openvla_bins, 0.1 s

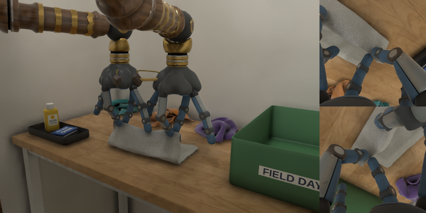R 46 64 767, 0 97 25, 66 -19 73, 3, tips 0 -25 177, 116 0 177, 0 -2 177, -116 0 177. L -122 43 849, -1 97 24, -66 17 -73, 2, tips 0 10 180, 116 0 177, 0 -12 181, -129 0 171. Base. Camera 339, 0 -97 -25

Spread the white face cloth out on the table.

131 128 132 124 128 130 0 128 128 128 128 128 128 128 128 128 128 128 128 131 128 132 125 128 129 0 128 128 128 128 128 128 128 128 128 128 128 128 128 128 128
